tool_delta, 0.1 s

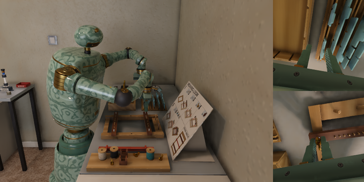R 63 527 1190, 0 100 0, 13 0 -99, 14. L 35 473 1439, -1 100 -1, 100 0 -3, 35. Base. Camera 602, 0 32 95, 100 -1 0

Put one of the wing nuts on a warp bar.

R500500506500500500486 L500500500 B500500500
